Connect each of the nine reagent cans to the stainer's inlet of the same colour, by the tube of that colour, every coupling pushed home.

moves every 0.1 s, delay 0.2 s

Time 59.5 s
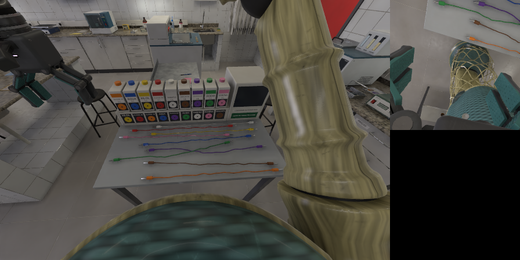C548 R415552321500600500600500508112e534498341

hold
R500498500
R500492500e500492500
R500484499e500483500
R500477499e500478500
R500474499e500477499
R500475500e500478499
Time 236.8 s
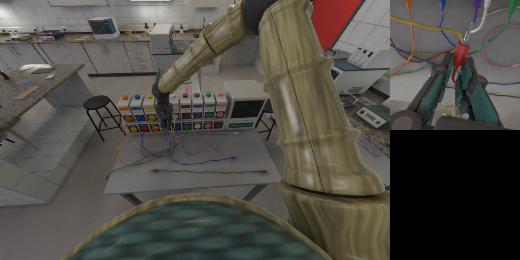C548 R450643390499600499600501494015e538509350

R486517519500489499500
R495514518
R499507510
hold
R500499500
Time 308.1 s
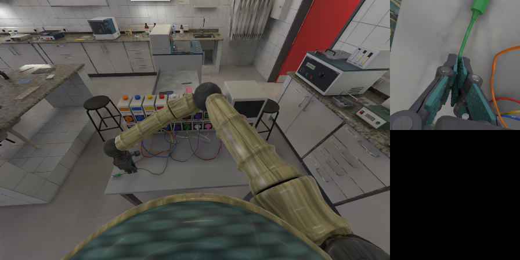C548 R409687334499600500475500597004e513576362

R512507500500500500518
hold
hold
R500500500
R500499500500500500508
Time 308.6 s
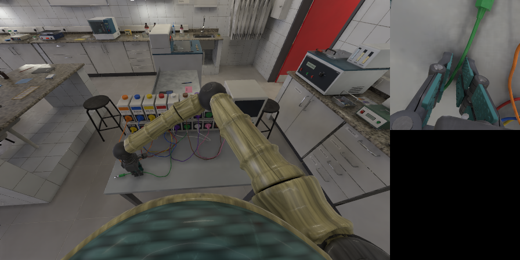C548 R413689335499600500475500597022e517576364

R500492500
R499483499500500500522e503492502
R494476498
R487474497500500501500
R479479495e488492496
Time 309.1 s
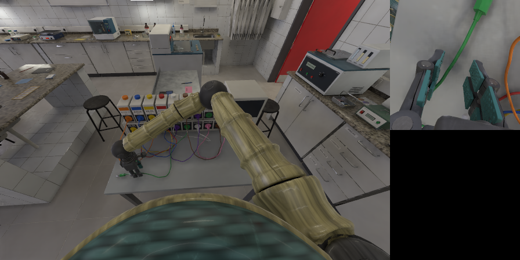C548 R411682334499600500475500597053e517573364

R474486493499500501500e485499495
R478493494e485502495
R484496497500500501500e488502496
R492498498e494501498
Re500500500
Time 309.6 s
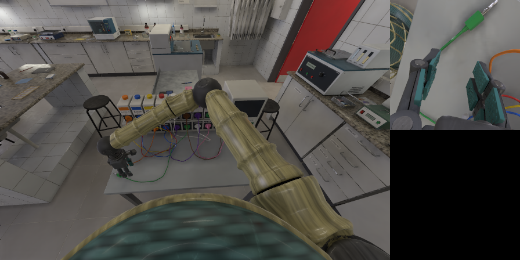C548 R401676331497600499475500597053e510571361

R500500500
hold
R499501499500502500478
R495504498500508500500
R491508497500515500500e490507498
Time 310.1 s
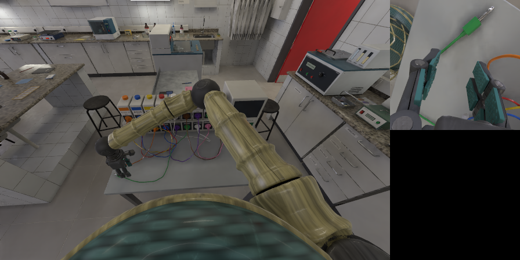C548 R400676331497600499477500597052e509572361

R489509496500518500500e489509496
R489509497500519500500e487506495
R490509497500519500500e489506496
R490509495500519500500e488507495
R489510496501519500500
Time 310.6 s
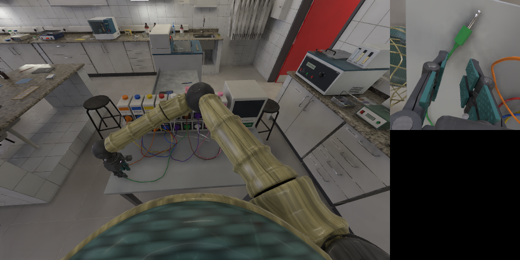C548 R394682329497600500513500599031e503576359

R490511496501517500500
R494513498500510500500e494511497
R498516500
R500512500
R500507500500500501500
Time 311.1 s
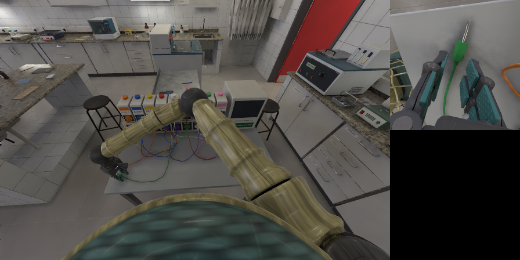C548 R391688328498600501533500595031e498579356

hold
hold
hold
R500500500500500500470
hold
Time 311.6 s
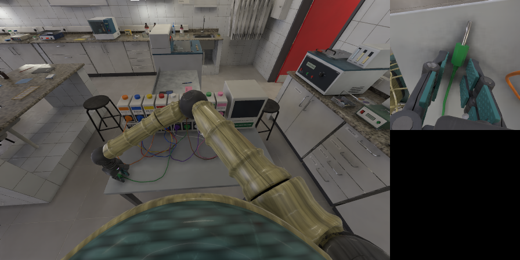C548 R391690328497600501533500595031e498580356

hold
hold
hold
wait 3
R500491500
R500480500e504488502
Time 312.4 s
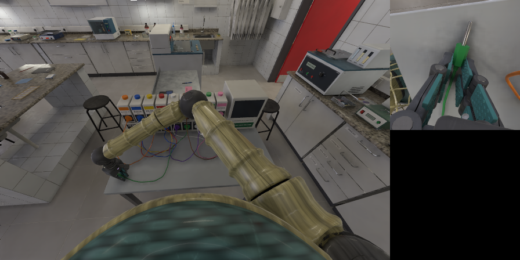C548 R391690328497600501533500594016e498580356

R500465499500503500500e505481503
R502455500500507500500e507473503
R514457507500509500500e518470507
R527463513500510500500e530475511
R538473518500510500500e539478513
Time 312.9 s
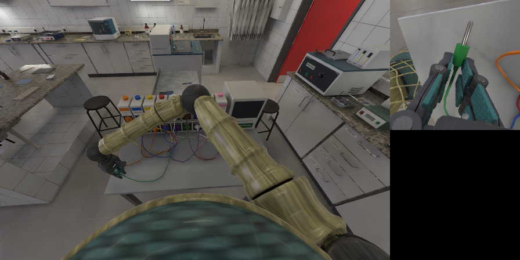C548 R392674329497600501539500592016e503569358

R544484520499510500500e543485513
R546489522499510500500e546486512
R547491522500511499500e546487510
R547492522500511499500e546488508
R547492522500510499500e547488506
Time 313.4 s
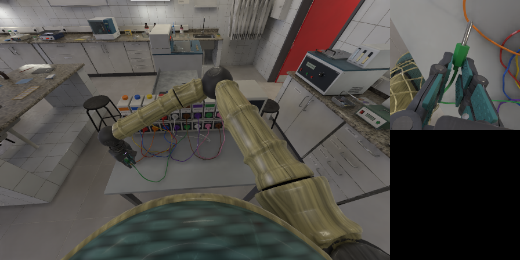C548 R414663339496600502556501583016e527559365

R547492522500510500500e548489504
R546492521500510500500e547489502
R546492521500510499500e546489500
R546492521500510499500e546491498
R546492522500511500500e547491496
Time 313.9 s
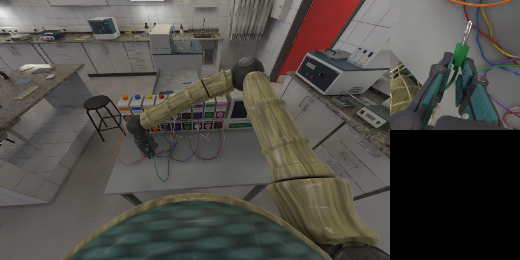C548 R442658352497600503573500569016e553553367

R546491522500510500500e547491494
R546492521500510499500e546493493
R546492521500510499500e545494491
R545492522500510500500e544491488
R545492521500510500500e543494487
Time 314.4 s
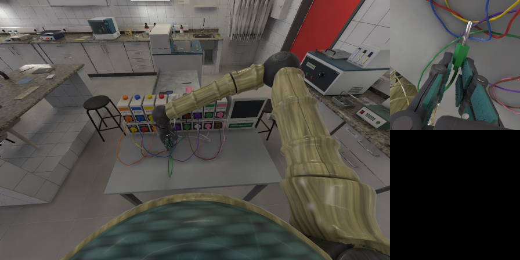C548 R465654363497600504584500555016e580549364

R545491521500510500500e542496486
R546491522500510499500e543494484
R546492521500510499500e541496483
R545492521500511499500e540496482
R545492521500511500500e538497481
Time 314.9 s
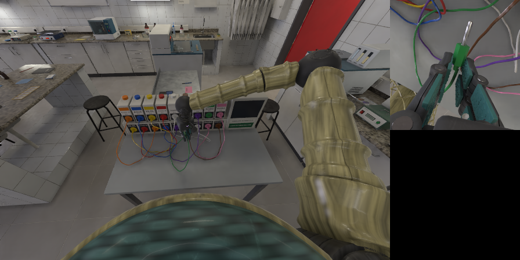C548 R490649375498600504593501538016e604546355

R545492522500510500500e535499481
R545494524500510499500e532501482
R542498527501510499500e527502484
R535505532501510499500e518505490
R527512535500510499500e508508497
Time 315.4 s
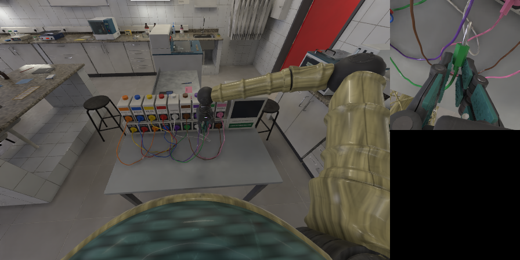C548 R515646388498600504598501518016e623547345

R515515530500506500500e499509503
R504513521e494508506
R499507511e494504505
Re497501502
hold
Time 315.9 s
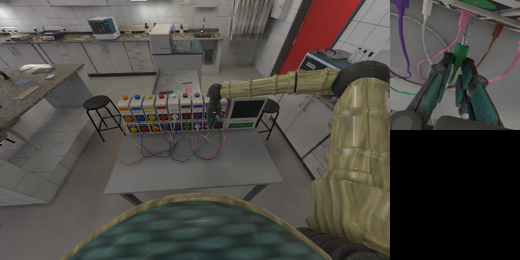C548 R525652403499600504600501507016e624551346

hold
hold
R497500505500500499500
R496499510
R496499512
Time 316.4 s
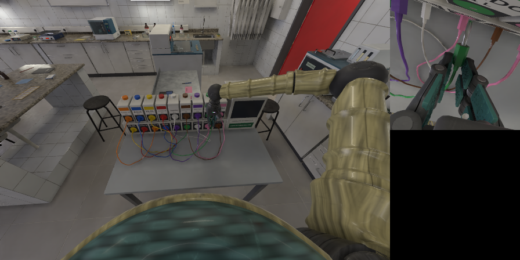C548 R525652404499600505600501507016e623550346

R498500512
R499500512502500500500e498503502
R499500510503500500500e498504502
R499500506507500501500
R499501506511500501500
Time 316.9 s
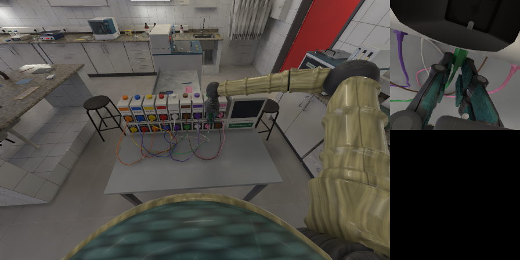C548 R524652410500600506600500507016e620551348

R499501506513500501500
R499501507512500501500
R499499512509500501500
R498497519e499501501
R498497526e495503504
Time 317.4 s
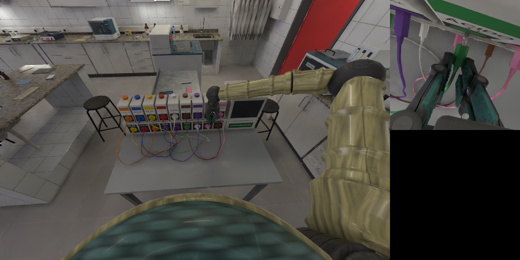C548 R524653410499598521600500507016e622549347

R498498524e493503505
R498498519
R499498516
R499498515
hold
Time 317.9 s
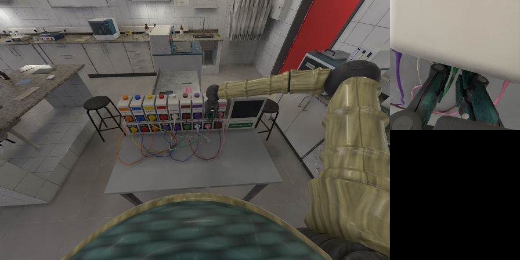C548 R523652416499598521600500507016e620551349

hold
hold
hold
hold
hold
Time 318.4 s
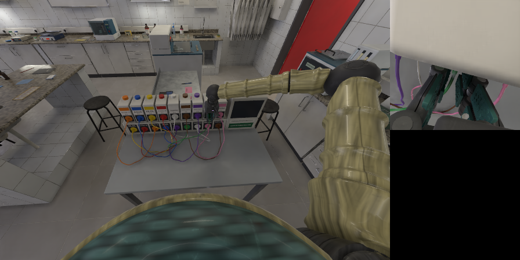C548 R523652416499598521600500507016e620551349

R499498508
R499498503
R499498501
R499498500502500500516
hold
R499499499
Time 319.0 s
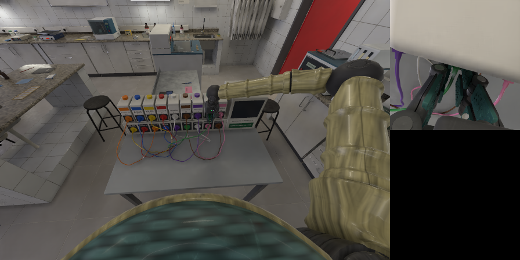C548 R523652415499597522600500507020e621550347

hold
R500497498
R500488495
R500477489e508489492
R501469478e514487487
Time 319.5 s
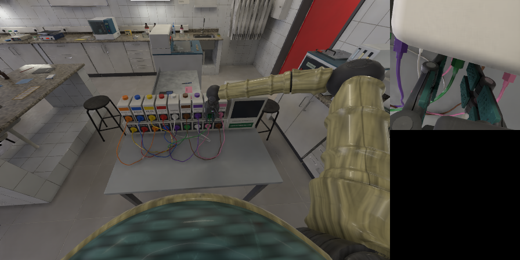C548 R523650413499597523600500507032e622548346

R502467468500500500540e516484484
R502468464499500500540e516483483
R502470462499500500540e517484482
R501471460498500500540e516484482
R501470460498499499526e514484483
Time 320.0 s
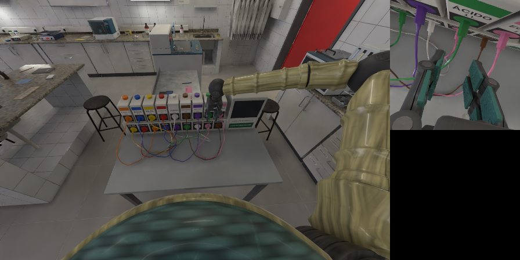C548 R524634399498597523600500507063e631540338

R502470461e514484482
R502472462498500500500e513486482
R502477469e510490486
R501485479e506493491
R500493490e502496496
